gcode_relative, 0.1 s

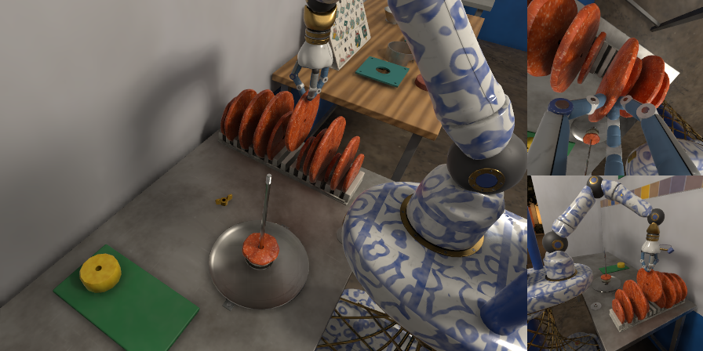R 463 -214 271, -8 0 -100, -100 -1 8, 5, tips 0 -22 144, 6 -1 146, -4 -1 146. Base. Camera 173 558 767, 33 -62 -71, -85 -53 7

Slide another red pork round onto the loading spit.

G91 G1 X0.7 Y-0.1 Z-8.4 A0.0 B0.8 C-0.2 S27.6
